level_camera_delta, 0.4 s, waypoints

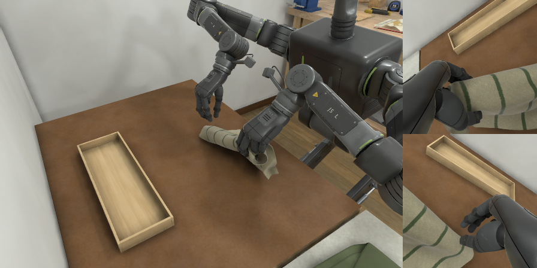R 21 504 765, 7 99 -12, -87 0 -50, 12, tips 14 33 126, 25 60 128, 7 60 127, -10 40 66, -21 39 60. L 122 507 595, -7 99 12, 86 0 50, 29, tips 14 -19 124, 24 -69 125, 7 -57 123, -10 -43 56, -22 -42 51. Base. Camera 619, -2 60 80, 100 3 0

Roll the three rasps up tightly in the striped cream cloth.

R501510500500500500570t500464498i499535498m500536498r500500500l500500500 L502526498500501500485t503481497i498511498m500504498r500500500l501501502 B500500500
